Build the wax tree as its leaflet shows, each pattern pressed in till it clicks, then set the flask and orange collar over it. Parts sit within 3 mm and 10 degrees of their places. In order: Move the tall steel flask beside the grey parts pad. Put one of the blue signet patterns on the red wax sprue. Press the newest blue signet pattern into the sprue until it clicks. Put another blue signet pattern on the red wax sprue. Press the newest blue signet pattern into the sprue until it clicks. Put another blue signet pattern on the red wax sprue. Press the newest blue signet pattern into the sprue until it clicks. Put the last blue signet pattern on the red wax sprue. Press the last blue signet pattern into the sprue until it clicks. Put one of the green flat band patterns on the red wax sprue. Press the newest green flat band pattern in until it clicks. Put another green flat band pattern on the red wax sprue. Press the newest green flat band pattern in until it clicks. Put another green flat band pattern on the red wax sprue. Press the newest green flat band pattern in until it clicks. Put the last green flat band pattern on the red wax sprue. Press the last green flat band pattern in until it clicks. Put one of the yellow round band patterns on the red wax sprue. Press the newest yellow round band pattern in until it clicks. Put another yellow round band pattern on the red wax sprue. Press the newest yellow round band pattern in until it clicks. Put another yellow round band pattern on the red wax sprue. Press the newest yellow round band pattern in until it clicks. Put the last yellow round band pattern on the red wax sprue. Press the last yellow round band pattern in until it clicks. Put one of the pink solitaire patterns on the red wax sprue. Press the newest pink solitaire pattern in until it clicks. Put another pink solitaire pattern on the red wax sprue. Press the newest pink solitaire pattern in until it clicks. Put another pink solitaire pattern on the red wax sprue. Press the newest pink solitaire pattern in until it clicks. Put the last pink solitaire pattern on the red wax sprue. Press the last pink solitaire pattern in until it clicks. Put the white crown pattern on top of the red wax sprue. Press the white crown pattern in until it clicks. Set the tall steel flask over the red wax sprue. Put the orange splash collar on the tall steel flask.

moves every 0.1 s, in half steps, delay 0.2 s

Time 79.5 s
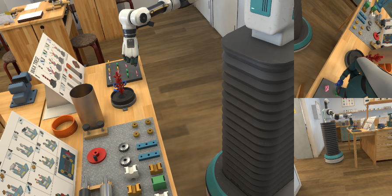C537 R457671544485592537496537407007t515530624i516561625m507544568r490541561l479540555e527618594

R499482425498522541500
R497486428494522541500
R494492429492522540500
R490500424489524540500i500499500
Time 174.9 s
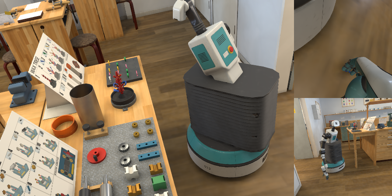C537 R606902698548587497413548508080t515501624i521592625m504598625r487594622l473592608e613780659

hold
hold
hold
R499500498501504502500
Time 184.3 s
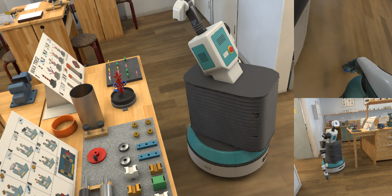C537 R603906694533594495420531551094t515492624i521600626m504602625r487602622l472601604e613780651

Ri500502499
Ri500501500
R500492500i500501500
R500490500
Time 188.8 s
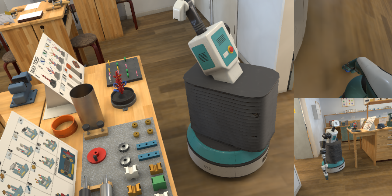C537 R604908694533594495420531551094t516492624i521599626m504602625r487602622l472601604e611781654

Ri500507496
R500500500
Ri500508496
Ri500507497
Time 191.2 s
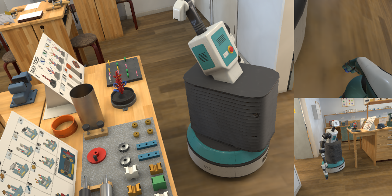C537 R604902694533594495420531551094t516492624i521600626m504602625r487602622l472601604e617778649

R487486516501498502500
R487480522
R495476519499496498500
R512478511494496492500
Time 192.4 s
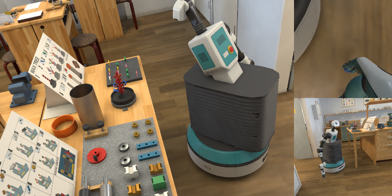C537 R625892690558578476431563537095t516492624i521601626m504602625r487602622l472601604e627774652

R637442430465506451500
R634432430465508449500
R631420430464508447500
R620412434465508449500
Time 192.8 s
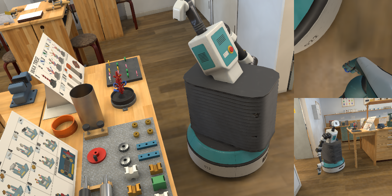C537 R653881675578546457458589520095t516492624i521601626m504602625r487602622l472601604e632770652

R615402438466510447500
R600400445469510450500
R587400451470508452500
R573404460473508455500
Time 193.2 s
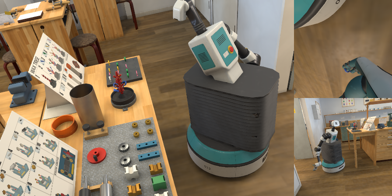C537 R681859660583498445499600495095t516492624i521601626m504602625r487602622l472601604e638765652

R558412467477508460500
R546420474480506467500
R535432479483504473500
R524448485488504479500
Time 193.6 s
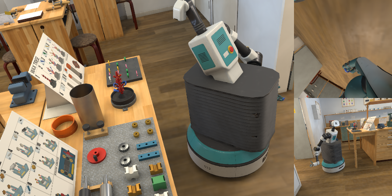C537 R693839653575466444526594478095t516492624i521601626m504602625r487602622l472601604e641762652

R516464492493504485500
R509478495495502491500
hold
R499496498
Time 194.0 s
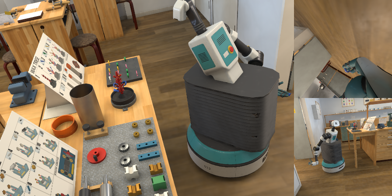C537 R697831651569454445536589471095t516492624i521601626m504602625r487602622l472601604e642761653

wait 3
R500494500
R500490500e498494501
R498482501501500502500e497486500
R497476500e494480499
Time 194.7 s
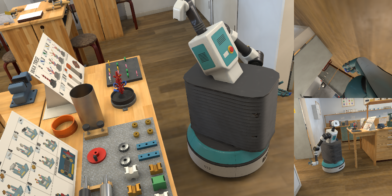C537 R697830651569453445537588470095t516492624i521601626m504602625r487602622l472601604e642761653

R499468498e493474498
R499462498e493470498
R498456501e497462497
R499450498e506456495
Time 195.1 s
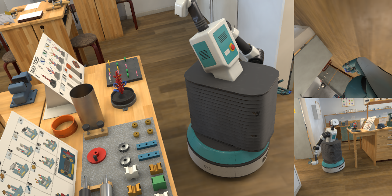C537 R697826651569454445536589471095t516492624i521601626m504602625r487602622l472601604e642757652

R499448498501500502500e509454495
R499448498e503454495
R500450500e496458498
R499454498e489464499
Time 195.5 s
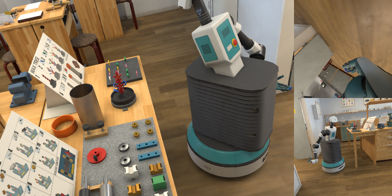C537 R696815652570455445535589471095t516492624i521601626m504602625r487602622l472601604e644745651

R499452498e492462499
R499450498e496458498
R499452498e494462499
R499454498e493464501
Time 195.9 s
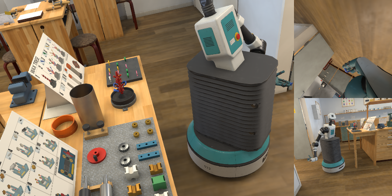C537 R696806652570455444535589471095t516492624i521601626m504602625r487602622l472601604e643736650

R499452498e494462499
R500448500e497458500
R500452500e493460501
R499452498e494460499
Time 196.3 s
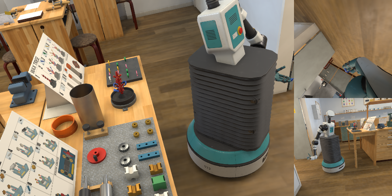C537 R696798652570455445535589471095t516492624i521601626m504602625r487602622l472601604e643729649

R499454498e493462501
R499454498e493462501
R499452498e497460500
R499450498e497458500
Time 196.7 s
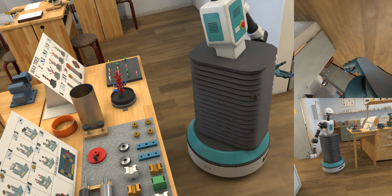C537 R697787651570455444535589471095t516492624i521601626m504602625r487602622l472601604e642719649

R500448500e497458500
R499450498e494460502
R500450497499500498500e496458501
R499452498e496460501
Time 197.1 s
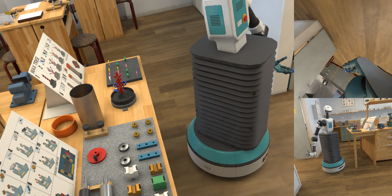C537 R697779652570455444535589471095t516492624i521601626m504602625r487602622l472601604e643711649

R499452498e496462501
R499450498e500458500
R499452498e496460501
R499452498e498458501
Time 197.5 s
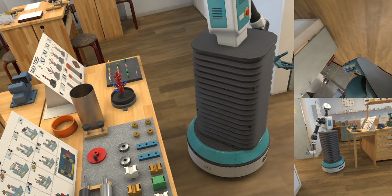C537 R697769651570454445535589471095t516492624i521601626m504602625r487602622l472601604e643701648

R497450500e500458500
R499450498e500458500
R497452500e497460503
R499452498e494460502
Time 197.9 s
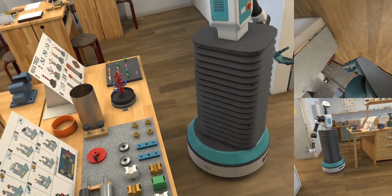C537 R697761651570454445535589471095t516492624i521601626m504602625r487602622l472601604e643694648

R499450498e496458501
R499448498e494458502
R499448498500500497500e494456502
R497452497e493460504
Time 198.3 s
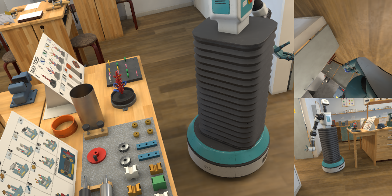C537 R697751651570454445535589471095t516492624i521601626m504602625r487602622l472601604e643685647

R497454500e493460504
R497452500e495458504
R499452498e493458504
R499456498e484460508
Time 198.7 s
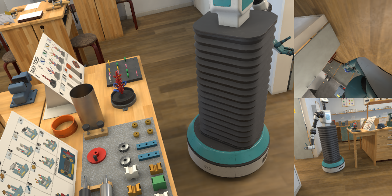C537 R697742651569453445536589471095t516492624i521601626m504602625r487602622l472601604e643676647

R499462498e468466518
R497468500e468472518
R497474500e482480510
R497482500e495488504
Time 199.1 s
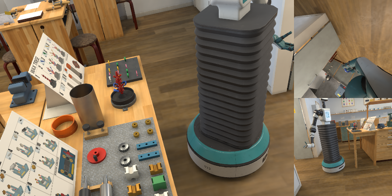C537 R698733651569453445536588471095t516492624i521601626m504602625r487602622l472601604e638666650

Re500496500
hold
hold
hold
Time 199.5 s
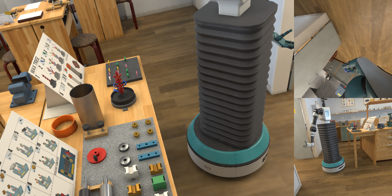C537 R697731651569453445536588471095t516492624i521601626m504602625r487602622l472601604e638664650

hold
B500501502
B500504507
B499510514
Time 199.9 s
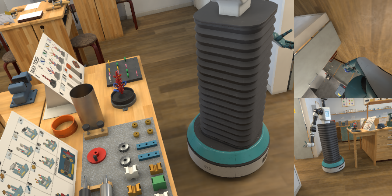C537 R697731651569453445536588471095t516492624i521601626m504602625r487602622l472601604e638664650

B498516523
B497521532
B496526540
B495531547
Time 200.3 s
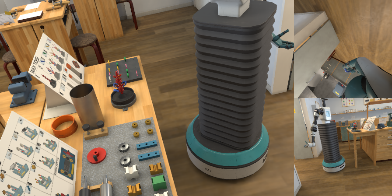C537 R691731653573453449538588473095t516492624i521601626m504602625r487602622l472601604e631664648

B495536553
B494540560
B493543566
B492547572
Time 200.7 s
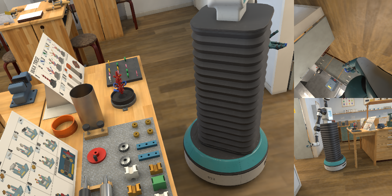C537 R676731656579453459541588479095t516492624i521601626m504602625r487602622l472601604e620664643

B492550576
B491552579
B491553580
B490555584
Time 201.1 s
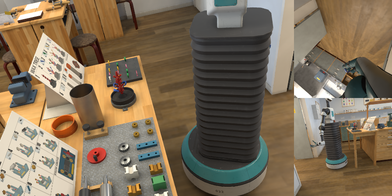C537 R651731656585453477545588488095t516492624i521601626m504602625r487602622l472601604e600664633

B490555584
B490555583
B490555583
B491553581
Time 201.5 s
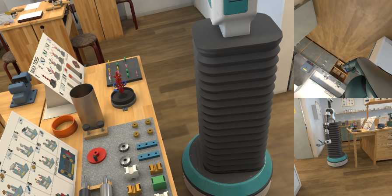C537 R624731650588453499547588500095t516492624i521601626m504602625r487602622l472601604e581664615

B491551578
B491549575
B492547572
B493543567
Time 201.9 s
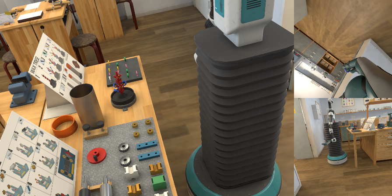C537 R600731638586453520545588511095t516492624i521601626m504602625r487602622l472601604e566664593

B494539560
B495536554
B496531546
B496526539
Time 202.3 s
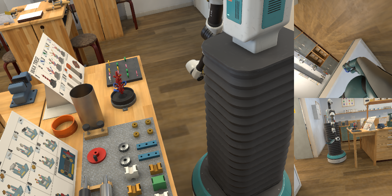C537 R584731624581453536542588519095t516492624i521601626m504602625r487602622l472601604e558664573

B497520531
B498515523
B499510515
R499496497
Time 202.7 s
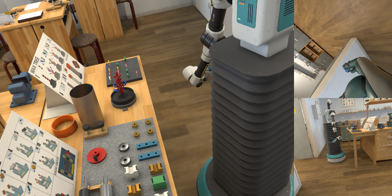C537 R576731615576453545540589524095t516492624i521601626m504602625r487602622l472601604e555664560

hold
hold
hold
hold
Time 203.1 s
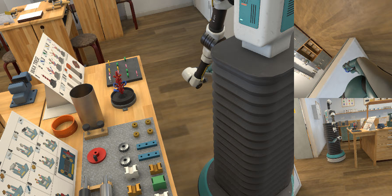C537 R574731614575453546540589524095t516492624i521601626m504602625r487602622l472601604e555664557

hold
hold
hold
hold
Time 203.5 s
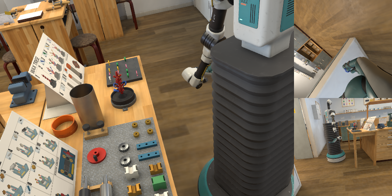C537 R574731613576453546540588524095t516492624i521601626m504602625r487602622l472601604e555664557

R501496498
R505496499497498501500
R510498499495498501500
R515498502494496503500
R515500502493496505500
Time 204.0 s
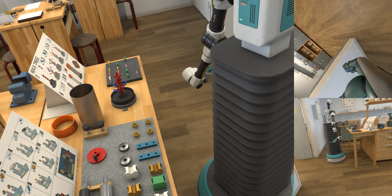C537 R575731614575455548539589523095t516492624i521601626m504602625r487602622l472601604e558664559

R518498501491496504500
R516498500491496504500
R517496498488496505500
R514494496487496506500
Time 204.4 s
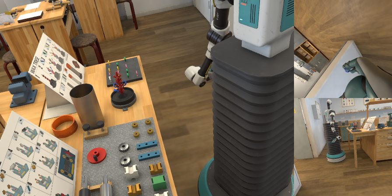C537 R578732615575459552536591519095t516492624i521601626m504602625r487602622l472601604e564662562

R507490495484496507500
R496486491483498509500
R486482487482498508500
R470482485482498508500
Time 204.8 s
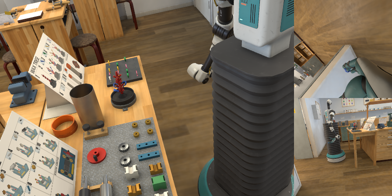C537 R580732614575469558531594510095t516492624i521601626m504602625r487602622l472601604e572657569

R454480480481498509500
R435474473480496511500
R419470469477496512500
R410468464476496509500
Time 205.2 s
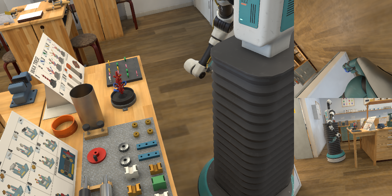C537 R573729611575483563524597497095t516492624i521601626m504602625r487602622l472601604e575650577

R407466462479494508500
R407464462479494508500
R407464462482494508500
R409462461483494506500
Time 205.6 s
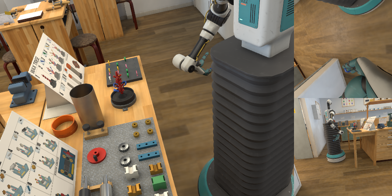C537 R554724604573500568518597482095t516492624i521601626m504602625r487602622l472601604e568644585

R410458459485494505500
R410454459485492505500
R410452459485492505500
R413448458485492505500
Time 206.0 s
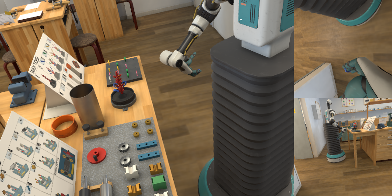C537 R533715595568513572514594469095t516492624i521601626m504602625r487602622l472601604e553638590

R417446460487492506500
R419444460487492506500
R421442461489492507500
R423438462490492506500
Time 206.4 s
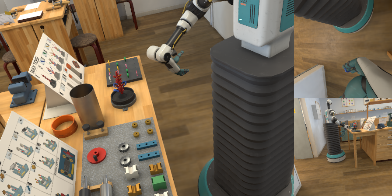C537 R517707589563523574512591461095t516492624i521601626m504602625r487602622l472601604e544633592

R423434462489492507500
R423432462490492508500
R424430463492494509500
R426428464491494511500
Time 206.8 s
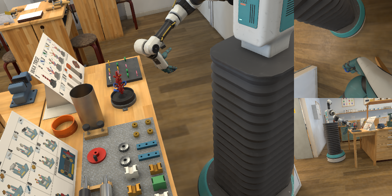C537 R499693580556533576510588454095t516492624i521601626m504602625r487602622l472601604e529623592

R430426466490494513500
R431428467489496515500
R430426469491498516500
R431428471490500517500
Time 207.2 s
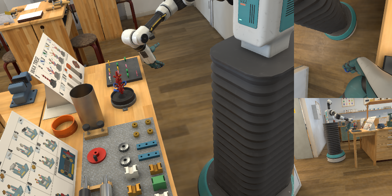C537 R485681574551542575505586449095t516492624i521601626m504602625r487602622l472601604e522617591

R428428472488500521500
R426432473486504524500
R423438473484506528500
R425452474483508529500
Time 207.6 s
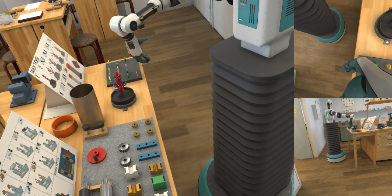C537 R468665567543557570491580441095t516492624i521601626m504602625r487602622l472601604e514611589

R428464476483510529500
R428478476483512529500
R428492476483514529500
R428508472484514528500
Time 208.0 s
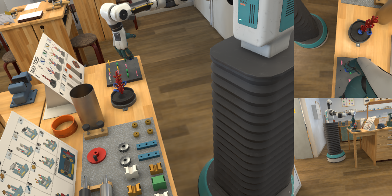C537 R453658562535571561474570433095t516492624i521601626m504602625r487602622l472601604e511612586

R429518468484514528500
R431530460485514526500
R435540453486514524500
R442548445488514521500
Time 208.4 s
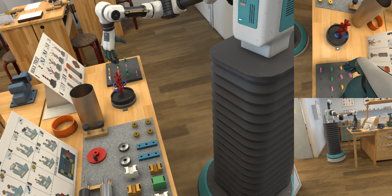C537 R436662555525585546452552429095t516492624i521601626m504602625r487602622l472601604e507626575

R448550442490512517500
R460548442494508515500
R470542445497506512500
R477536447498504511500
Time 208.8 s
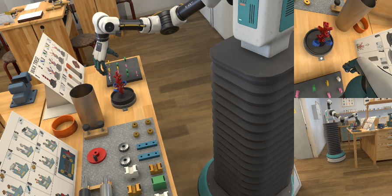C537 R425671545518591538441541430095t516492624i521601626m504602625r487602622l472601604e504635563

R483530450498504508500
R487524460499502506500
R490516466
R495510476500500504500
